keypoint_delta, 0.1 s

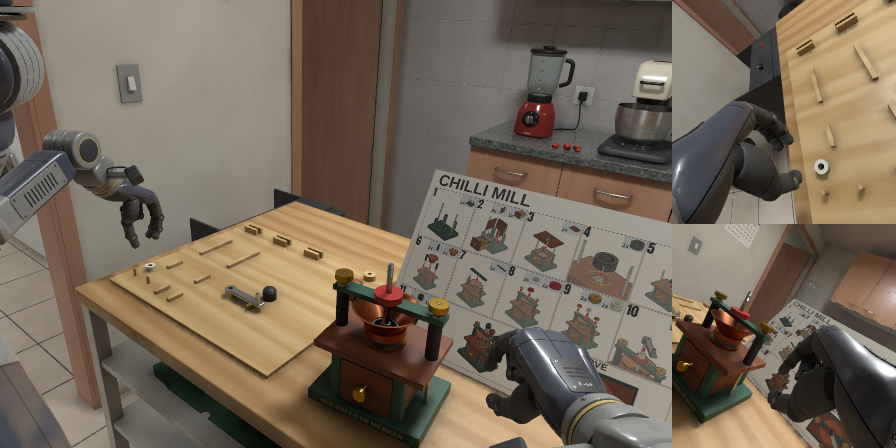R 185 365 420, -18 76 62, 1 -63 77, 12, tips 15 28 125, 15 65 126, 6 44 74, -10 40 66, -22 40 59. L -378 438 903, 0 100 0, -39 0 -92, 32, tips 15 -23 125, 24 -70 126, 6 -70 125, -10 -40 66, -21 -39 60. Base. Camera 1392, 1 40 92, 100 -3 0

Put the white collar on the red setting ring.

R500500500t500499500i500500500m500500500r500500501l500500499 L502506496499500497501499506i500500499m500500500r500500499l500500500 B500500500
